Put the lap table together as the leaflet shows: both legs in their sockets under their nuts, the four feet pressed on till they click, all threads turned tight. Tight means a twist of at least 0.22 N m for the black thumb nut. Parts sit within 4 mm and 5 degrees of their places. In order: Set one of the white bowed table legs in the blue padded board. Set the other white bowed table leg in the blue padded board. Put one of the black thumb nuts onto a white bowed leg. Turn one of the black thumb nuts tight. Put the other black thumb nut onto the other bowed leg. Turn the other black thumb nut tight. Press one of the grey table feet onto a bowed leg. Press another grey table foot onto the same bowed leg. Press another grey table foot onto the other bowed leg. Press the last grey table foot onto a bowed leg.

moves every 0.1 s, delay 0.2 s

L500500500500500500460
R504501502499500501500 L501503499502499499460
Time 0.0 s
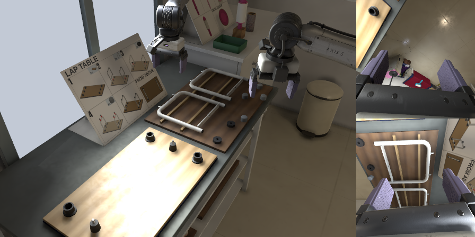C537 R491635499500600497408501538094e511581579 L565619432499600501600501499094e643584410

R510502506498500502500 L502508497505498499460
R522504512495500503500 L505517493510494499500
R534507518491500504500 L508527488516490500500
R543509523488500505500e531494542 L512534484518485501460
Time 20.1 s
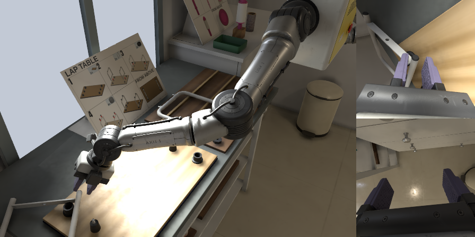C537 R637696631462591519544500590094e730634600 L432679394448585489583553517028e534621410

L493511499
L495507500
L498504500
hold
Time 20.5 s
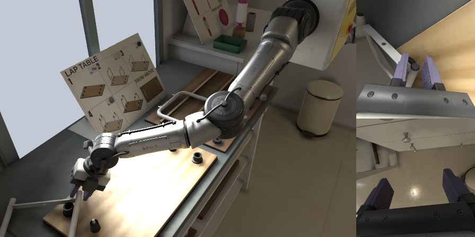C537 R637696631462591519544500590094e730634600 L429684393447584490583554517028e530625414

L501500499500500500472
L500500500
hold
hold
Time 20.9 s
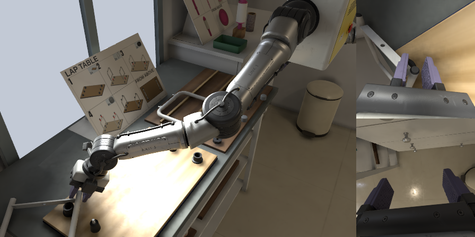C537 R637696631462591519544500590094e730634600 L429684393447584489583554517028e530625414

hold
hold
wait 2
L500499504
L501498508
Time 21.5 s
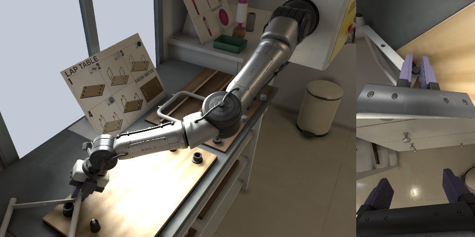C537 R637696631462591519544500590094e730634600 L428684393447584490583554517016e530625415

L502499513499500499500
L504500516498500499500
L505500518497501500500
L505501518497501500500
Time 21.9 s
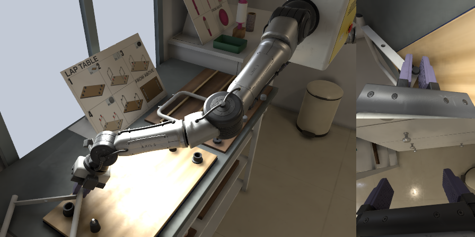C537 R637696631462591519544500590094e730634600 L429684398448584488583554517016e532625413

L504500517498501499500e502496496
L504500517498501499500e501494496
L504500517497500499500e502497498
L505500517497501500500
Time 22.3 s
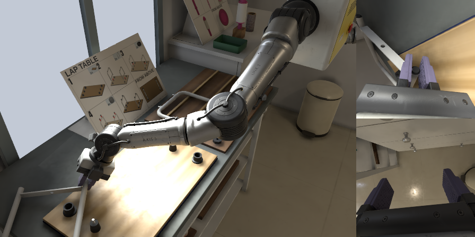C537 R637696631462591519544500590094e730634600 L431684405448584485583554514016e533623411

L506500517497501500500
L506500516497501499500
L505500515
L505500515498501500500
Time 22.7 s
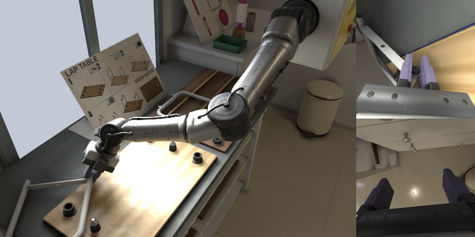C537 R637696631462591519544500590094e730634600 L433684413448583481583554511016e535624410

L507501514498500500500
L507500514497500500500
L507500514
L506500514498500500500
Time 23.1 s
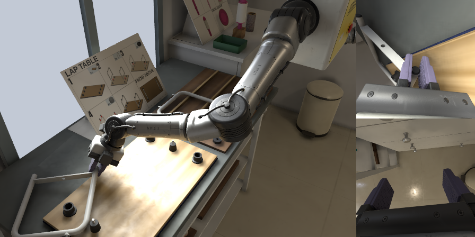C537 R637696631462591519544500590094e730634600 L435684419449583478583554510016e536624410

L507501514498500500500
L507501514
L505501509
L502501503500500500500
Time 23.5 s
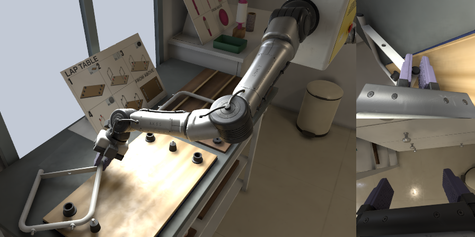C537 R637696631462591519544500590094e730634600 L438684425449582475583555508016e536626410

hold
hold
L500500500500500500515
Le498497499
hold
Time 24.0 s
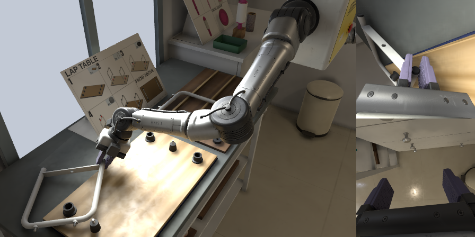C537 R637696631462591519544500590094e730634600 L438685426449582475583555507016e537626410

hold
hold
hold
hold
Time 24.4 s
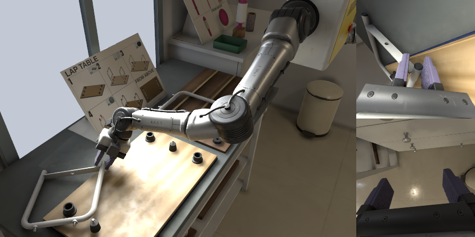C537 R637696631462591519544500590094e730634600 L438685426449582475584555507031e536625410

hold
L505491502
L510483505501499500500
L509482504503497501500
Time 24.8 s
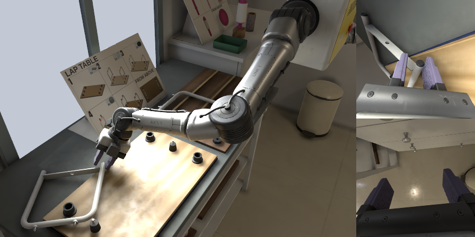C537 R637696631462591519544500590094e730634600 L439683426449582475583555508031e537624409

L504486502505494501500
L499489500509490502500
L494491499512487504500e502506502
L490494497515483505500
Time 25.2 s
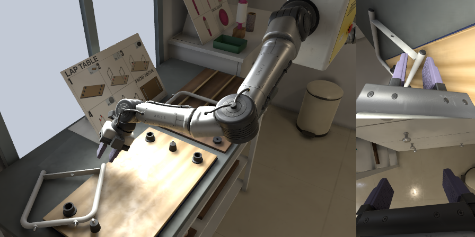C537 R637696631462591519544500590094e730634600 L441677427449583477581555519031e539623407

L487496495517481505497
L485496495518480505500
L485496495518480505500
L484496495519480506500e498527519
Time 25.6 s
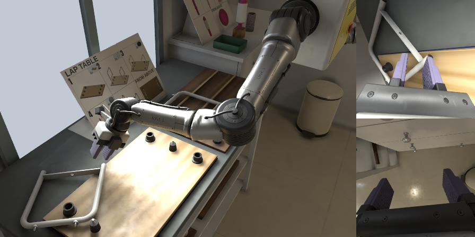C537 R637696631462591519544500590094e730634600 L436675425447583483567553553029e539629411

L484497495519480506500e497537529
L485498496518480505500e495537535
L485498496517480505500e491531537
L485497495517480506500e488525538
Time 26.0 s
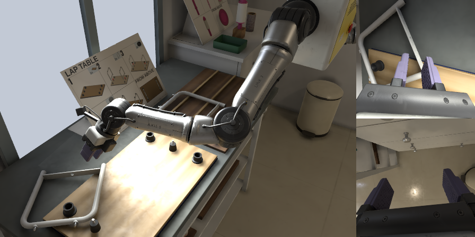C537 R637696631462591519544500590094e730634599 L430673423444582490542538582028e537642422

L485497494517480506500e486520538
L485499494516481505500e484515539
L486500495515482505500e482510538
L487501495514484505500e482505536
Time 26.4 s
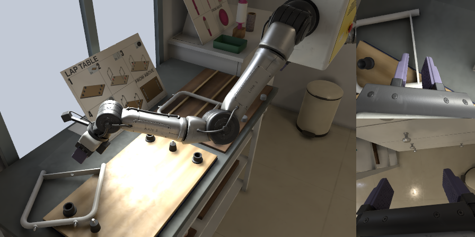C537 R637696631462591519544500590094e730634599 L423672420439579494513517598028e530651438

L489503496512486504500e484502531
L493503497507491502500e489500519
hold
hold
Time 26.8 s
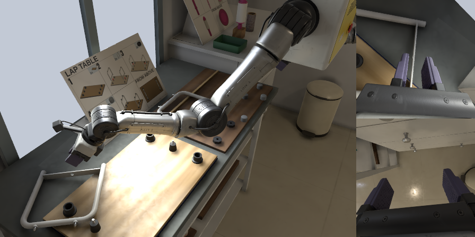C537 R637696631462591519544500590094e730634599 L419673419436577496493499600028e523652450

hold
L500500500
hold
L498505500499500498500
L495515499498500496500e490494509
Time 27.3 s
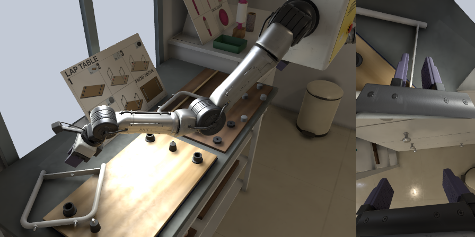C537 R637696631462591519544500590094e730634600 L419673419436576496493500600028e523652450

L493520500498499494500e486491512
L492521502499499494500
L494519501499500496500
L497515499499500498500
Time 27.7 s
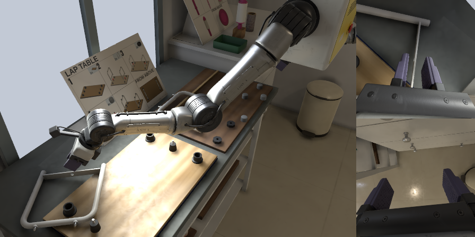C537 R637696631462591519544500590094e730634600 L416680419441580494492502600028e518648453

L499513500
L499512501
L499512501
L499512500
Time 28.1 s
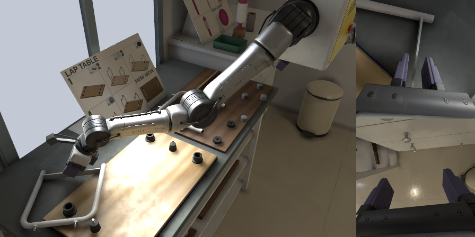C537 R637696631462591519544500590094e730634600 L415686418443582493492503600028e517647453

L499509500
L500504500
hold
L500500500500500500473
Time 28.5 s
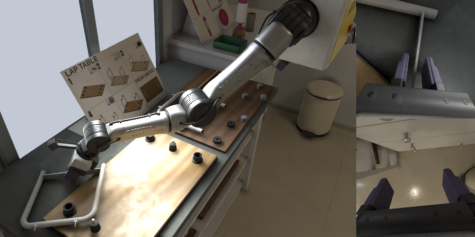C537 R637696631462591519544500590094e730634600 L415691419443582493492503600028e516646453

hold
hold
hold
hold
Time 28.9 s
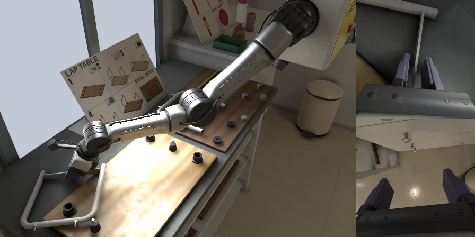C537 R637696631462591519544500590094e730634600 L415691419443582493492503600016e516646453

hold
hold
hold
R500498500 L500498500
R500492500e500492500 L500492500e500491499
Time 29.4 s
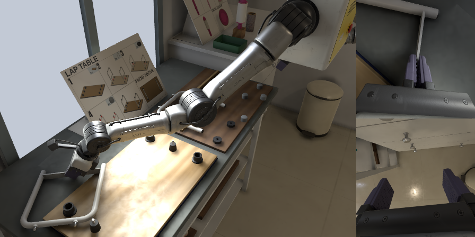C537 R637696631462591519544500590094e730634600 L414691419443582493492504600004e516646453

R500484500e500483499 L500483500e500482499
R499477500e500478500 L499475499e500477500
R499473499e501476500 L499471499498500500500e501479501
R500473500e501476501 L500471499e501480500
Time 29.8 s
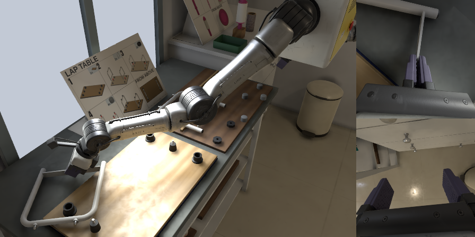C537 R637691631462591519544500590094e730628600 L415686419443582494492502600004e516640453

R500477500e500478500 L500476500e501480500
R500480500e500480500 L500480500e500480500
R499481500e500480500 L500479500e500480500
R499484500e499481499 L500482499e500479500
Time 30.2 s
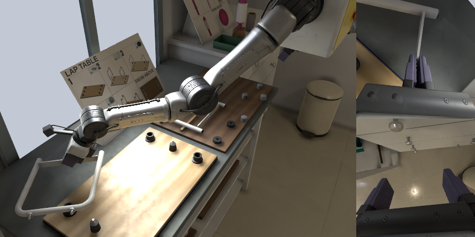C537 R637680631462591519544500590094e731618600 L415675419444582493492503600004e516631453

R500491500e499487499 L500490499e499484500
hold
hold
hold
